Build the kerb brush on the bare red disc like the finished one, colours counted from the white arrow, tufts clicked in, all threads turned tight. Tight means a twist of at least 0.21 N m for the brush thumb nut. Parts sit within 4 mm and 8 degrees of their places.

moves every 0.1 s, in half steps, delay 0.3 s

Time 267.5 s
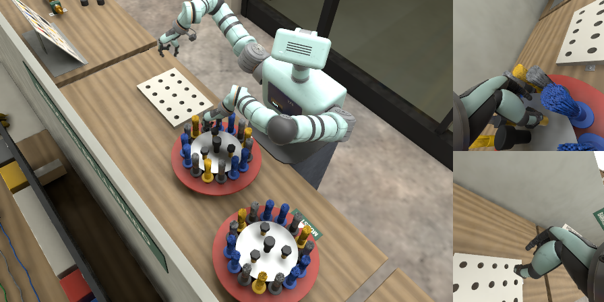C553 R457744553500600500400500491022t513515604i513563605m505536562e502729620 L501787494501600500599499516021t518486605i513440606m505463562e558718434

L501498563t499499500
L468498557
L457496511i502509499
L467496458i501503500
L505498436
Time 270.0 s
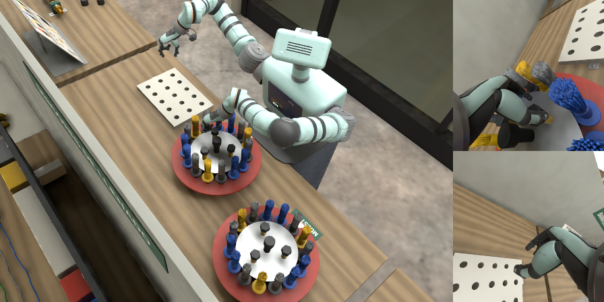C553 R458744552500600500400500490022t513515604i513563605m505536562e502728619 L503787490501600500599499516024t520489605i513440605m505463563e562717429

L468496557t499500500
L457496511i502509500
L467498460i500503500
L504498446
L534498455i500499500e523506459
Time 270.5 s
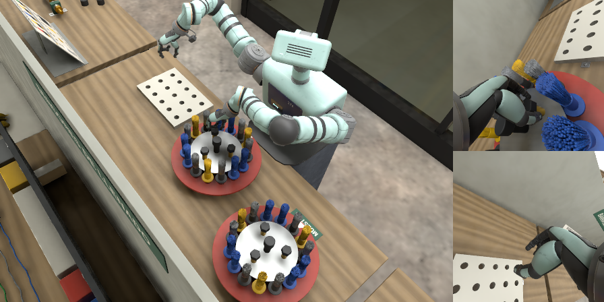C553 R457744551500600500400500490022t513515604i513563605m505536562e502729620 L504787497501600500599499516019t512482604i512437605m505463563e557715437

L529500473t491493500e515506474
L512500492t493493499e503502494
Lt498498500
hold
Lt501501500
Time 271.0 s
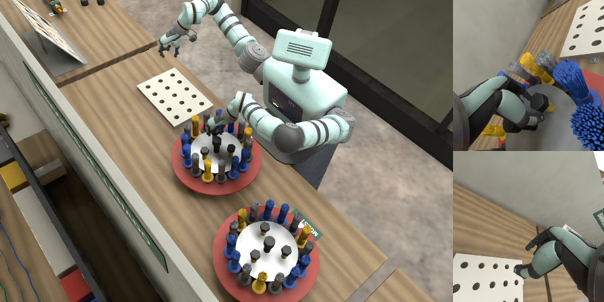C553 R458744551500600500400500490022t513515604i513563605m505536562e502728619 L505788488500600501599500516020t514484605i513440605m505463563e561718429

hold
hold
L505498497
hold
hold
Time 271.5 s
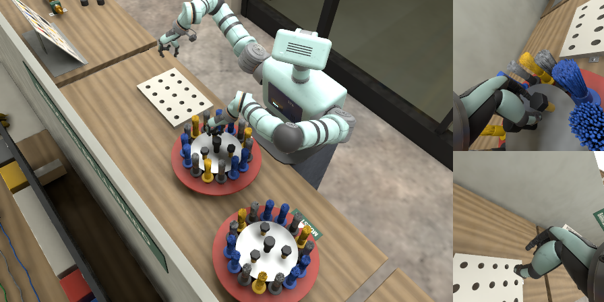C553 R457744552500600500400500490022t513515604i513563605m505536562e502728620 L505788489501600500599499516018t512482604i513439605m505463563e561718429

hold
L504496501
L513496508
L530496526
L519498540
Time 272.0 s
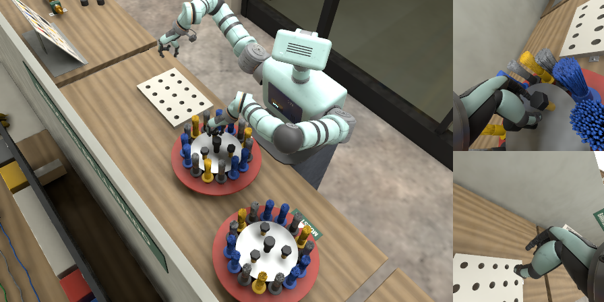C553 R457744552500600500400500490022t513515604i513563605m505536562e502729620 L505788488501600500599499516018t512482604i513439605m505463563e561718429

L485498552i501506499
L462498530i502511499
L459496481i501508499
L483498446i500502500
L523498437i500499501
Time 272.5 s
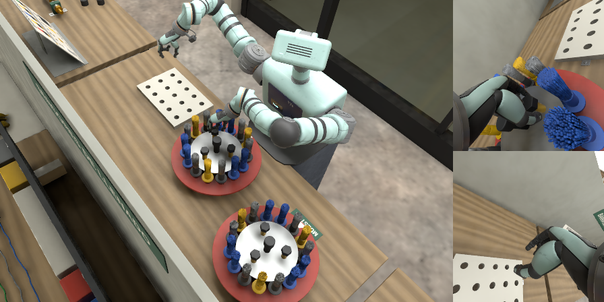C553 R457744551500600500400500490022t513515604i513563605m505536562e502729620 L506788496501600500599499516020t512482604i512435606m505463563e558716436

L545498461t492493500
L548500517t493491499i500499500
L521498554t498497500
L481496564
L461496538t501501500i502509500
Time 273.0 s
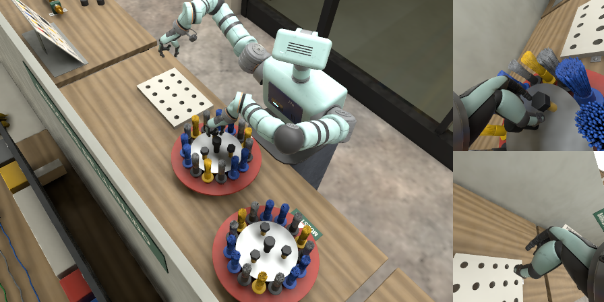C553 R458744551500600500400500490022t513515604i513563605m505536562e502728619 L507788488500600501599500516019t513483605i513440606m505463563e561717430

L459496481
L484498442i500501500
L526498435
L545500461t492494500
L546500516t492492499
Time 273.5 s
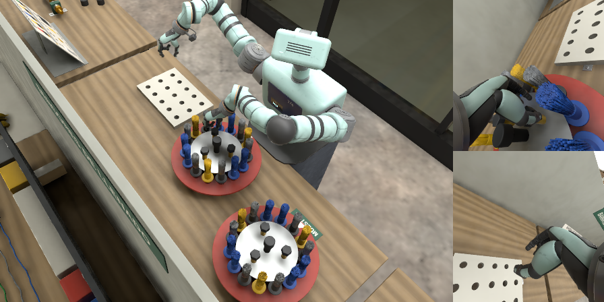C553 R457744553500600500400500491022t513515604i513563605m505536562e502729620 L501788495501600500599499516019t514483605i513440606m505463563e557718435

L521496554t498497500
L481496564t499499500
L461498538i502509499
L459496481t501501500
L484496442i501502500
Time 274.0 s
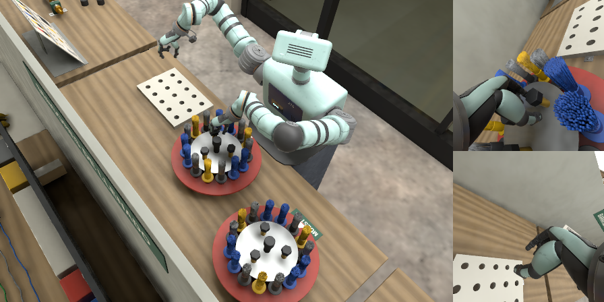C553 R457744551500600500400500490022t513515604i513563605m505536562e502729620 L507788493500600501599500516021t512481605i511432606m505463563e558716436

L526498435i500500501
L547500462t492494499i500499500
L546500516t492491499
L519496554t498497500
L481496564
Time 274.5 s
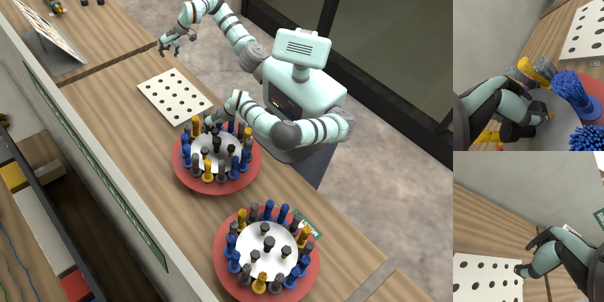C553 R458744552500600500400500490022t513515604i513563605m505536562e502728619 L505788488500600501599500516022t516486605i513440606m505463563e562718428

L461498538i502508500
L459496481t500501500i501506500
L486496443i500502500
L526498435
L545498461t492494499
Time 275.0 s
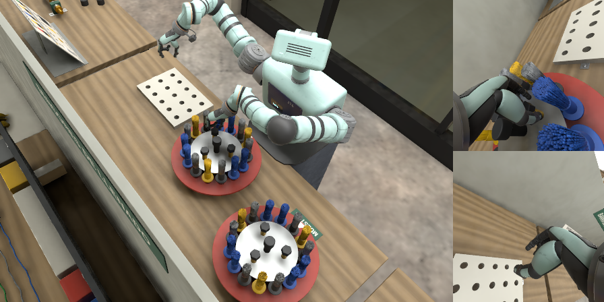C553 R457744552500600500400500491022t513515604i513563605m505536562e502729620 L503788497501600500599499516018t512481605i513438605m505463563e556717437

L546498516t493492499
L521498554t498497499
L481498564t499499500
L461498538t501501500
L459496481i501506500
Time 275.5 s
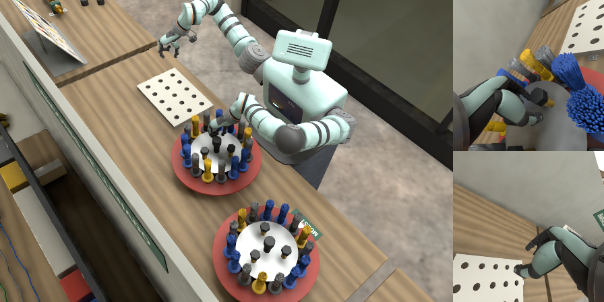C553 R458744550500600500400500490022t513515604i513563605m505536562e502728619 L508788489500600501599500516018t513482604i513439605m505463563e561717430

L486498443i500501500
L526498435
L545498461t492494500
L546500516t492492499
L521498554t497497500
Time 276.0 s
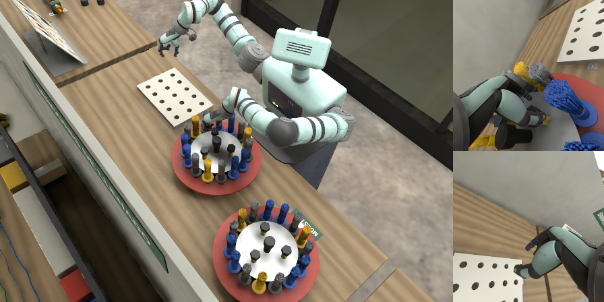C553 R457744553500600500400500491022t513515604i513563605m505536562e502728620 L501788493501600501599499516023t522488605i513440605m505463563e558719433

L481496564t499499500
L461498538i502509499
L459496481t501501500
L484496442
L524498435t499499500i500500501
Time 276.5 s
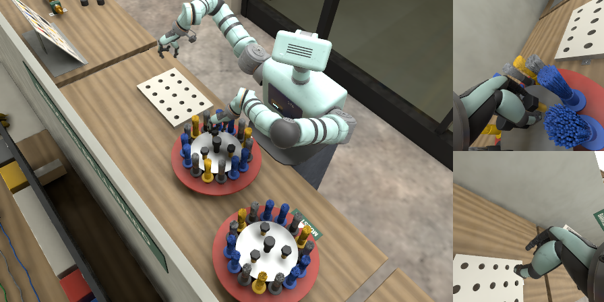C553 R457744551500600500400500490022t513515604i513563605m505536562e502729620 L506788495501600500599499516020t512481604i512435606m505463563e558716436

L545500461t492494500
L548498517t492491499
L521496554t498497500
L481496564
L461498538t501501500i502509499
